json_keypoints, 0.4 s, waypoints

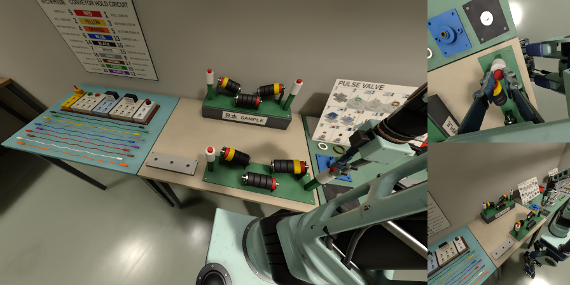R 296 -214 212, -1 0 -100, -100 10 1, 20. Base. Camera -8 150 657, 58 13 -80, 21 -98 0
{"arm": {"points": [296.5, -213.2, 331.8, 316.0, -215.6, 211.7, 275.7, -211.6, 211.9]}, "base": [0.0, 0.0, 0.000]}

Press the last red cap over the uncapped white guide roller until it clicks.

{"arm": {"points": [296.5, -212.9, 318.9, 306.0, -214.2, 198.8, 286.1, -212.2, 198.9]}, "base": [-0.1, 0.2, 0.000]}
